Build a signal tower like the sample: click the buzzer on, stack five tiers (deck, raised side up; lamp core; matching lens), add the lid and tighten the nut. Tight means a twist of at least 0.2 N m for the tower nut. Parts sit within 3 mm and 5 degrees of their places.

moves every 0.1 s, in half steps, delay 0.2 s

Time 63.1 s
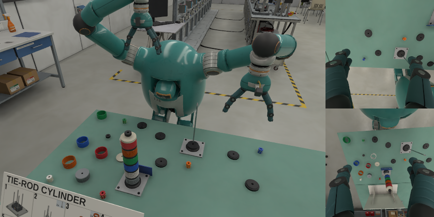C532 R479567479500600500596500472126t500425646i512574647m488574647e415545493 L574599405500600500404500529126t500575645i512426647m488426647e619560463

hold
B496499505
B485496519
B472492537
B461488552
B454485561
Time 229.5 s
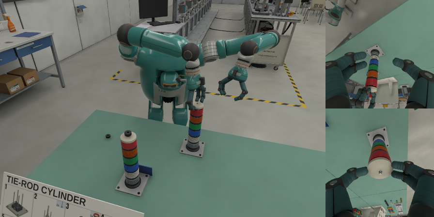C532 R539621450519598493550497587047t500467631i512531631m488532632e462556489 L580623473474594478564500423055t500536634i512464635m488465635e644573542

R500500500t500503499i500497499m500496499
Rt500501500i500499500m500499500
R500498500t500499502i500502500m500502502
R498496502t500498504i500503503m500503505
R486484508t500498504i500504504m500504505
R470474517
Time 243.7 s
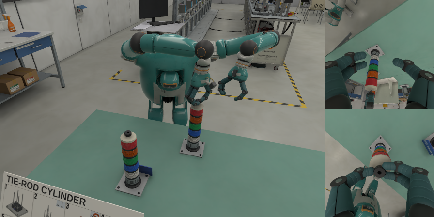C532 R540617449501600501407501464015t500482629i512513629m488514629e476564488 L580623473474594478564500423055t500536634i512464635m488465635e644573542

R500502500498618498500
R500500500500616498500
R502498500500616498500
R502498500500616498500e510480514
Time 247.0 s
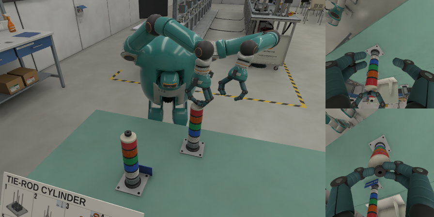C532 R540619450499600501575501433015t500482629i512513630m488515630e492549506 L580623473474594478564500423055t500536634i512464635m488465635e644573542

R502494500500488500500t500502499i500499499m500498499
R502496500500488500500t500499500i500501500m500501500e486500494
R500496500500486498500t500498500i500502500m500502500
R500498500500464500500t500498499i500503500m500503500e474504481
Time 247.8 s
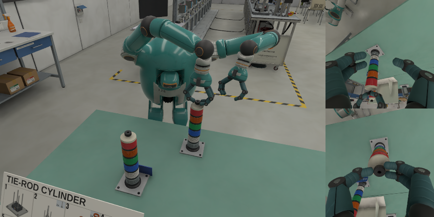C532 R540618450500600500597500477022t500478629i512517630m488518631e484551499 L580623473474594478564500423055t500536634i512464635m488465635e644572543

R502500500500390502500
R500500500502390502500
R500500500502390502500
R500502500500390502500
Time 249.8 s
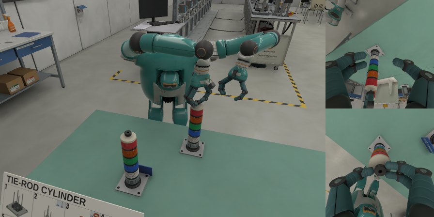C532 R540617450501600500427500432022t500480629i512519631m488519631e475564487 L580623473474594478564500423055t500536634i512464635m488465635e644572543

R502500500502390502500
R500500500502390502500
R500500500500390502500
R500500500500388500500
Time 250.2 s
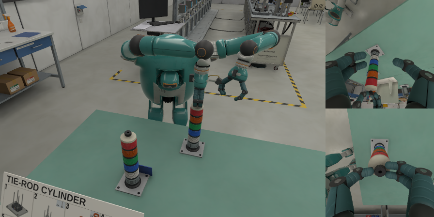C532 R540617450500600500490500401022t500480629i512519631m488519631e475567486 L580623473474594478564500423055t500536634i512464635m488465635e644572542

R500500500502398500500
R498500500502436502500
hold
R500500500500496500500t500501501
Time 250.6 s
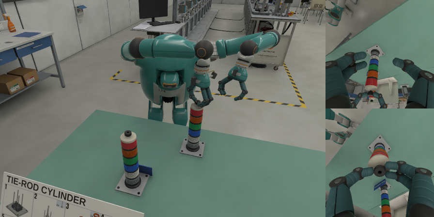C532 R540617450500600501564500423022t500479629i512519631m488519631e475570485 L580623473474594478564500423055t500536634i512464635m488465635e644572543

hold
hold
R500500500500506500500i500496500m500495500
R502500500500516500500i500495500
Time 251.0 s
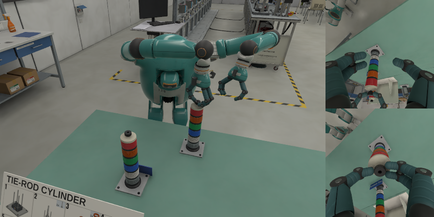C532 R540617450500600501565500424022t500480630i512519631m488519631e475570485 L580623473474594478564500423055t500536634i512464635m488465635e644572542

R502500500500536500500t500500499i500495500m500495499e502490506
R500502500498558500500i500495500m500500499
R500500500498582498500i500495500
R500498500500602498500t500502499i500500499m500498499
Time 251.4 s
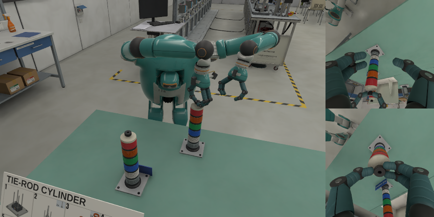C532 R540618450500600501549500413019t500479630i512514631m488516631e475569485 L580623473474594478564500423055t500536634i512464635m488465635e644573542

R498500500500610498500t500505498i500498498m500494498
R498500500498612500500t500507497i500496497m500492497
R498498502498610498500t500507497i500495497m500492497
R498498502500612498500e500482508
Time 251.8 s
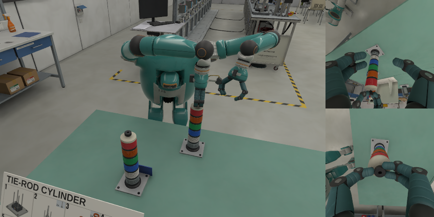C532 R540618449500600500466500406016t500482629i512512630m488516631e475566486 L580623473474594478564500423055t500536634i512464635m488465635e644573542

R498498502500612498500
R498498504498612500500
R498498504498612498500
R500498504500610498500
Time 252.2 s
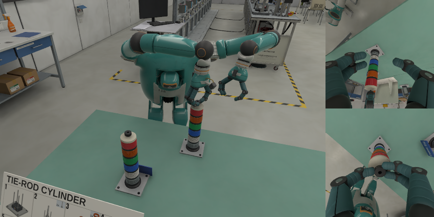C532 R540618449500600500412500453015t500482629i512512630m488516631e475564487 L580623473474594478564500423055t500536634i512464635m488465635e644573542

R500498506500610498500
R500498506498610498500e504478512
R502498506498612498500
R502498506500612498500
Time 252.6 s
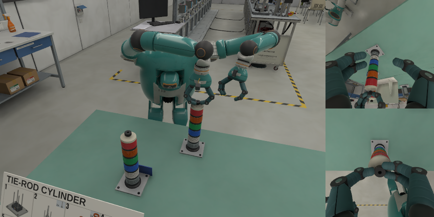C532 R540618449500600500406500533015t500482629i512512630m488515631e476562489 L580623473474594478564500423055t500536634i512464635m488465635e644573542

R504498504500612498500
R504496504500610500500
R504496504498612498500
R506496504498612498500e510480518
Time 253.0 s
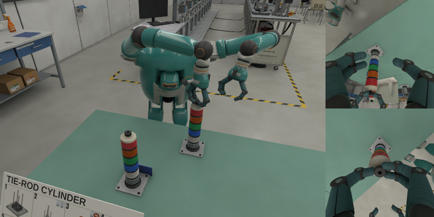C532 R539618449499600500461500592015t500482629i512512630m488515631e477558491 L580623473474594478564500423055t500536634i512464635m488465635e644573542

R506496502500610498500
R506496502500612498500
R506496500498612498500
R504496500498610498500
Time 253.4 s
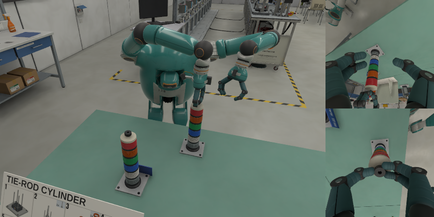C532 R539618450500600501542499591015t500482629i512512630m488515631e479555494 L580623473474594478564500423055t500536634i512464635m488465635e644573542

R504496498498612498500
R504496498500612498500
R504496498500612498500
R502496498500608498500
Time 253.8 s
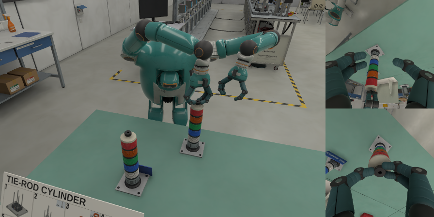C532 R540618450500600501598500519015t500482629i512512630m488515631e482552497 L580623473474594478564500423055t500536634i512464635m488465635e644573543

R502494498498586500500
R502496498498562500500
R500496498500550498500e512492512
R500496500500548498500t500507496i500496498m500493496e535484531
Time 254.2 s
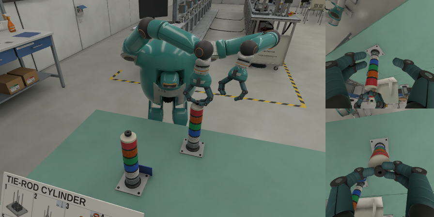C532 R540618450500600500592501460015t500482629i512512630m488515631e484551499 L580623473474594478564500423055t500536634i512464635m488465635e644573542

R500494498500538500500e547486543
R500494498498520500500
hold
hold
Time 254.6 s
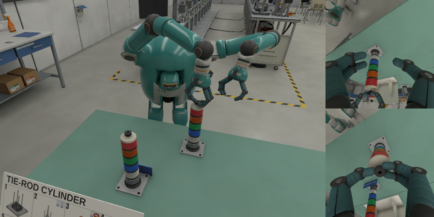C532 R540618450500600500575500434015t500482629i512512630m488515631e491548505 L580623473474594478564500423055t500536634i512464635m488465635e644573542

hold
R500500500
hold
hold
hold
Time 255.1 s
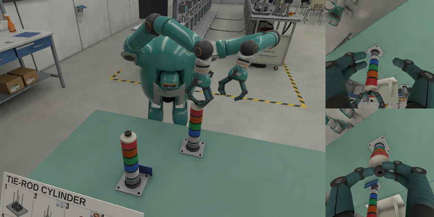C532 R540619450500600500575500433015t500482629i512512630m488515631e491548506 L580623473474594478564500423055t500536634i512464635m488465635e644573542

R500496498500494500500t500504498i500498499m500495498
R498494498502488500500t500501500i500499500m500499500
R498494498500488500500t500499500i500501500m500501500e490502490
R498496498500486500500t500498499i500502499m500502499
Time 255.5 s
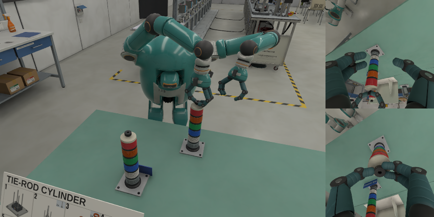C532 R540618450500600501577500437016t500481629i512512631m488516631e491548505 L580623473474594478564500423055t500536634i512464635m488465635e644573542

R498498498500464500500t500497499i500503499m500503499e478506478
R500500500500436502500e467514467
R500502500502412502500e463522463
R500502500502398502500t500501500i500504500
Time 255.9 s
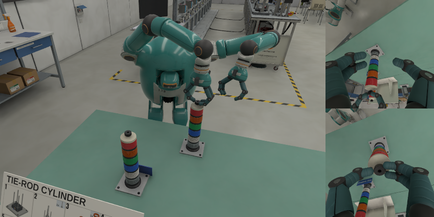C532 R540617450500600500592500461022t500478629i512515631m488518631e486550501 L580623473474594478564500423055t500536634i512464635m488465635e644573543

R500500500500392502500
R500502500500390502500
R500502500502390502500i500501500
R500502500502392502500
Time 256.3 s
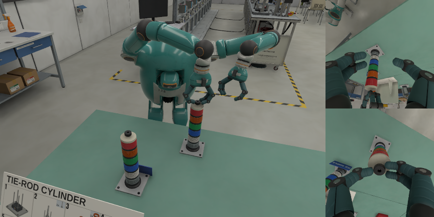C532 R540618450500600500593500538023t500479629i512519631m488519631e481553496 L580623473474594478564500423055t500536634i512464635m488465635e644573542

R500502500500390502500
R500500502500390502500
R500500502502390502500
R500500500502390502500
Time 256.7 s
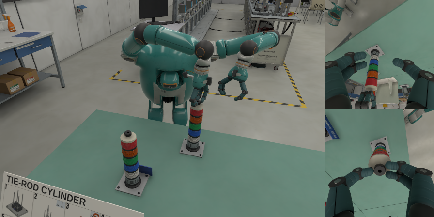C532 R540618450499600500535500594023t500479629i512519631m488519631e479556493 L580623473474594478564500423055t500536634i512464635m488465635e644573542

R500502500500390500500t500501501
R502500500500390500500
R500500500502390502500t500501500
R500500500502390502500e498510494
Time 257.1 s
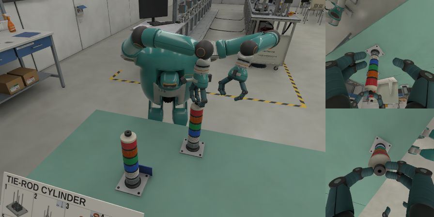C532 R540618449500600500455500589023t500479630i512519631m488519631e477559490 L580623473474594478564500423055t500536634i512464635m488465635e644573542

R500502500500390502500
R500500500500390500500
R500500500500390502500
R500500500500390502500
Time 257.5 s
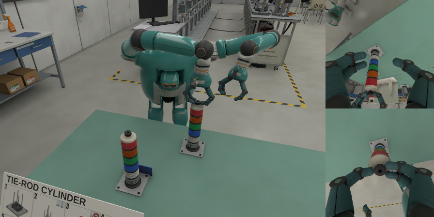C532 R540618450500600500404500528022t500480629i512519631m488519631e476562488 L580623473474594478564500423055t500536634i512464635m488465635e644572542

R500500502502390502500e498508496
R500502500502390500500
R500500500500390500500
R500500500500390502500
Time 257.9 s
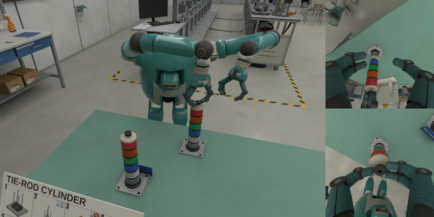C532 R540618450500600500414500449022t500480629i512519631m488519631e475564487 L580623473474594478564500423055t500536634i512464635m488465635e644573542

R500500500500390502500e500508496
R502502500502390502500
R500500500502390502500
R500502500502390502500
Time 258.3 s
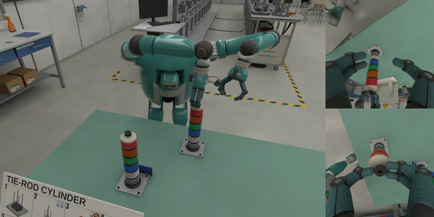C532 R540618449500600500470500405022t500480629i512519631m488519631e474566486 L580623473474594478564500423055t500536634i512464635m488465635e644573542

R500500498500390500500
R500500500500398500500
R498500500500436500500
hold
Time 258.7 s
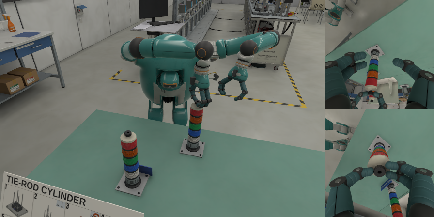C532 R540618450501600500557500418023t500479629i512519631m488519631e474570485 L580623473474594478564500423055t500536634i512464635m488465635e644572542

R500500500500496500500
R502500500
hold
R500500500500502500500i500496500m500496500
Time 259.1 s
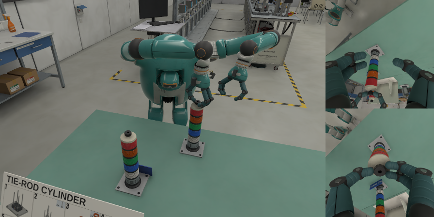C532 R540618449501600500565500424023t500480629i512519631m488519631e474570485 L580623473474594478564500423055t500536634i512464635m488465635e644572542

R500500500500506500500i500495500m500495500
R500500500500514500500i500495500m500495500
R502500500500536500500i500495500m500495500
R500500500500558500500i500499500m500499500e502488506
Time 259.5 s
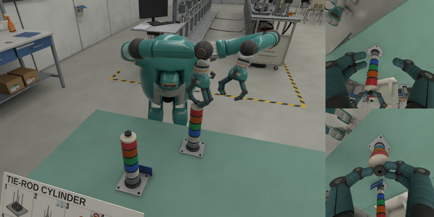C532 R540618449501600500563500422019t500480629i512516631m488516631e474570485 L580623473474594478564500423055t500536634i512464635m488465635e644572542

R500500500500582498500t500504498i500498498m500497498
R498498500500602498500t500507497i500497498m500495497
R498498500500610498500t500507497i500496498
R500498500498612500500t500507497i500496498m500493497
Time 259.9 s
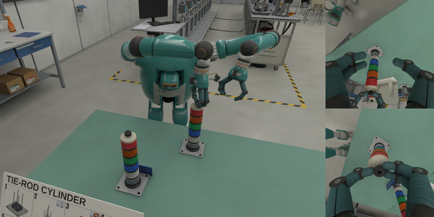C532 R540618449501600500518500402017t500480629i512513630m488515631e474568485 L580623473474594478564500423055t500536634i512464635m488465635e644573542

R500498500498612500500m500493496
R498498502500612498500t500508497i500494498m500492496e500482508
R498498502500610498500
R500498502498612498500i500494497
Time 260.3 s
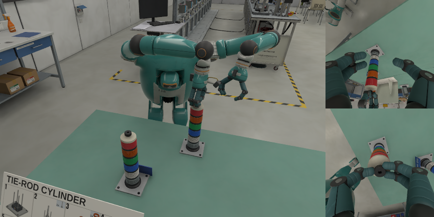C532 R540618449500600500431500428015t500482629i512513630m488515631e475565487 L580623473474594478564500423055t500536634i512464635m488465635e644573542

R500498502498612498500
R500498502500612498500
R500498502500610500500
R500498502498610500500e508482512
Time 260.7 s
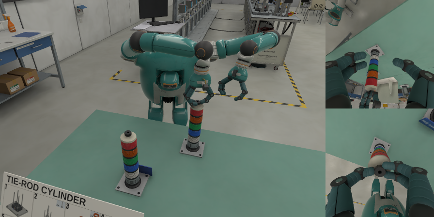C532 R540618449500600499400500493015t500482629i512513631m488515631e475563488 L580623473474594478564500423055t500536634i512464635m488465635e644573542

R500498504498610498500
R502498504498612498500
R502498502500612498500
R502496502500612498500
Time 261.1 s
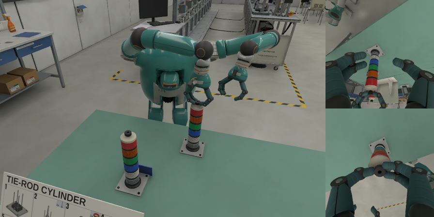C532 R539618449500600499427500568015t500482630i512513631m488515631e476560490 L580623473474594478564500423055t500536634i512464635m488465635e644572543

R502496502500612498500e512482516
R502498502498612498500
R504496502498610498500
R504496500500612498500
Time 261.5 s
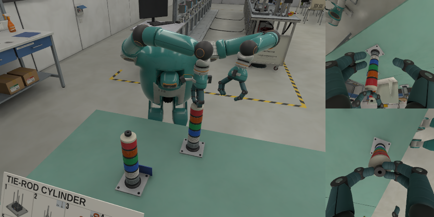C532 R539618449500600500502500600015t500482630i512513631m488515631e478557492 L580623473474594478564500423055t500536634i512464635m488465635e644573542

R502496500500612498500
R502496500498612500500
R502496500498610500500
R502496498500612498500
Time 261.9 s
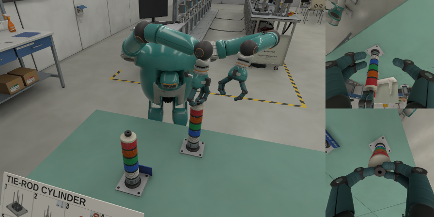C532 R539618450499600500582500557015t500482630i512513630m488514631e481554495 L580623473474594478564500423055t500536634i512464635m488465635e644573542

R502496498500612498500
R502496498498608498500
R500496498498584498500
R500496500500562498500
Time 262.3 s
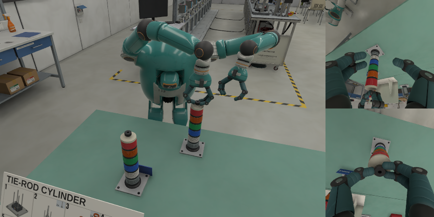C532 R540618450500600501599500488015t500482630i512513630m488514631e483552497 L580623473474594478564500423055t500536634i512464635m488465635e644573542

R500496500500550500500e512492512
R500496500500548500500t500507496i500496498m500493497e539484535
R500494500498538500500t500506496i500497499m500494497e547482545
R500494500498520500500t500507496i500496498m500493497
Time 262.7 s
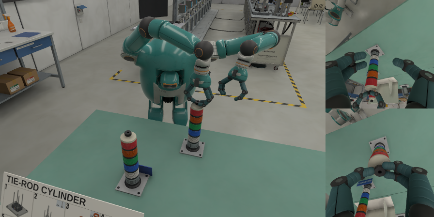C532 R540619450500600501583501444015t500482630i512513631m488515631e485550500 L580623473474594478564500423055t500536634i512464635m488465635e644573542

Rm500492496
Rt500508495i500495497
hold
R500496500500496500500t500505497i500497498m500495497
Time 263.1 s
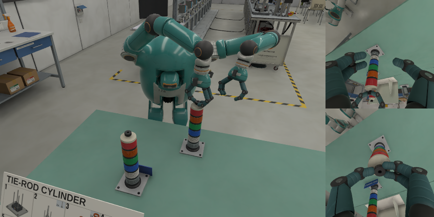C532 R540619450500600500575500433015t500482630i512513631m488515632e491548505 L580623473474594478564500423055t500536634i512464635m488465635e644573542

R500496500500492500500t500501500i500499500m500499500
R500496500500490500500t500499500i500501500m500501500
R500496500500488500500t500497500i500503500m500503500
R500498500500478500500t500497499i500504499m500504499e484504484
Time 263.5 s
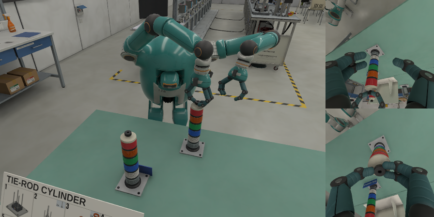C532 R540618450500600500578500437018t500480631i512514632m488516632e491548505 L580623473474594478564500423055t500536634i512464635m488465635e644573542

R500502500502452500500e469510473
R498506500502426502500i500502500e461520461
R498502500500406502500t500501500i500503500
R500502500500396502500t500502500i500502500
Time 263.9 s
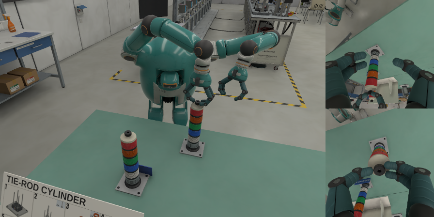C532 R540618450500600501594500467024t500477630i512517631m488519631e485550500 L580623473474594478564500423055t500536634i512464635m488465635e644573542

R502500500500392502500
R500502500502390502500
R500500498502390502500
R500500500500390502500
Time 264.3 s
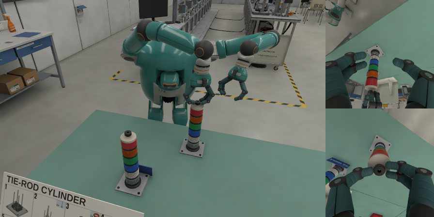C532 R540618450500600500589500545024t500479630i512519631m488519631e481553496 L580623473474594478564500423055t500536634i512464635m488465635e644573542

R500502502500390502500
R500502502500390502500
R500502500502390502500
R502500500502390502500
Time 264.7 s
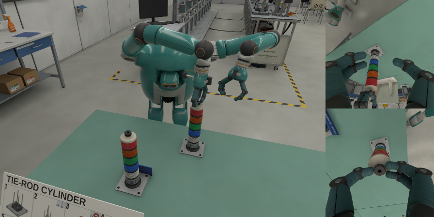C532 R540618450499600500528500596023t500479630i512519631m488519631e479556493 L580623473474594478564500423055t500536634i512464635m488465635e644573542

R502500500502390500500t500501500
R500500500500390500500
R498500500500390502500
R500500500500390502500
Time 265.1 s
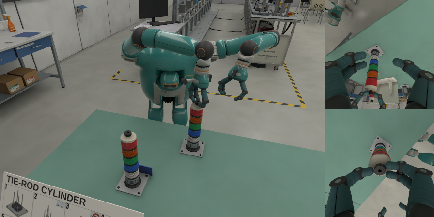C532 R540618449500600500448500585023t500480630i512519631m488519631e477560490 L580623473474594478564500423055t500536634i512464635m488465635e644573542

R500502500500390502500e496508494
R500500500500392502500
R500500500502390502500
R500500500502390502500
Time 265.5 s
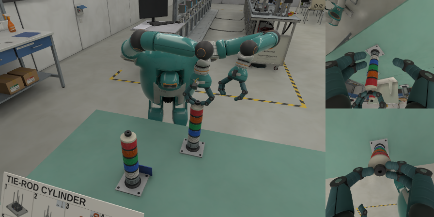C532 R540618449500600499402500520023t500480630i512519631m488519631e476562488 L580623473474594478564500423055t500536634i512464635m488465635e644573542

R500500500500390500500e498504494
R500500500500390500500
R500500500500390502500
R500502500502390502500
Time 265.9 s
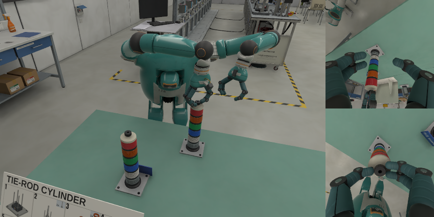C532 R540618449500600499419500441023t500480630i512519631m488519631e475564487 L580623473474594478564500423055t500536634i512464635m488465635e644573542

R500500500502390502500
R500502500502390502500t500500499
R500500500500390500500e500504496
R500500500500390500500
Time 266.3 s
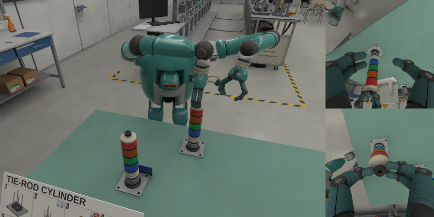C532 R540618449500600500478500402023t500480630i512519631m488519631e475567486 L580623473474594478564500423055t500536634i512464635m488465635e644573542

R498500500500390502500
R500502500502410502500
R502500498502452500500
hold
